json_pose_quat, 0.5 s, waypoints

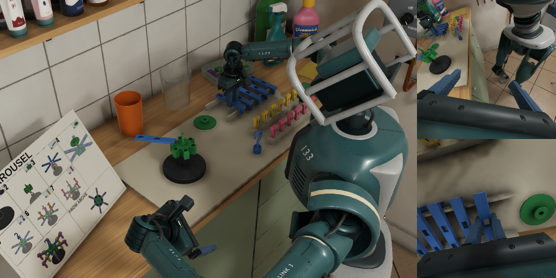R 409 -546 51, 0 -1 -100, 49 87 -1, 21. L 348 173 184, -37 -71 -59, -65 66 -38, 110. Base. Camera 138 927 1091, 19 -75 -63, -97 -24 0
{"right": {"position": [0.409, -0.546, 0.051], "rotation": [0.001, 0.254, 0.967, -0.004], "gripper": 0.021}, "left": {"position": [0.348, 0.173, 0.184], "rotation": [0.317, 0.264, -0.853, 0.320], "gripper": 0.110}, "base": [0.000, 0.000, 0.000]}

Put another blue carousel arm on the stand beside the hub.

{"right": {"position": [0.411, -0.469, 0.148], "rotation": [-0.001, 0.519, 0.855, -0.004], "gripper": 0.000}, "left": {"position": [0.348, 0.173, 0.185]}}
